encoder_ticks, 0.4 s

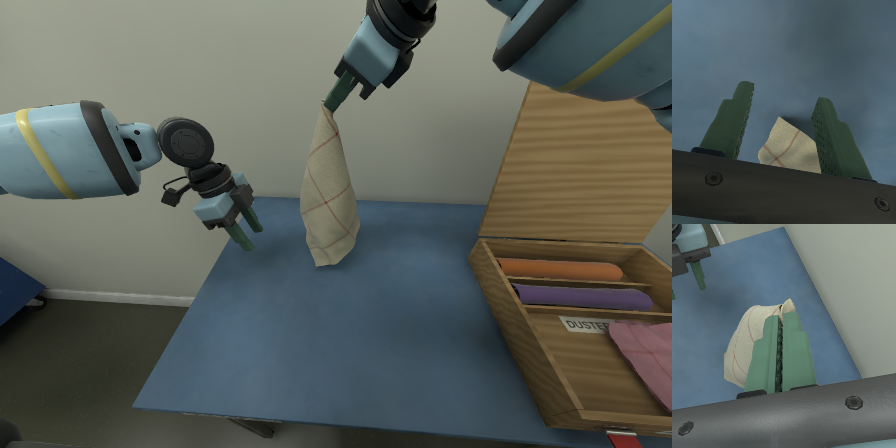R joints 137 17 -73 83 -90 72 -11, 584 43 363, 45 54 -71, 89 -25 37, 2. L joints 138 48 -109 99 113 -73 -44, 529 215 112, -1 -26 -96, 100 0 -1, 45. Torso joints 381. Base. Head 5 42. Camera 207 7 450, 74 6 -67, 9 -100 0
3606,2246,1219,2995,1025,2867,1918,2,3613,2589,811,3169,3329,1222,1549,45,381,0,0,2048,2104,2525

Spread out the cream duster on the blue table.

3607,2248,1223,2994,1027,2871,1751,0,3566,2624,864,3129,3400,1261,1470,45,381,0,0,2048,2103,2525
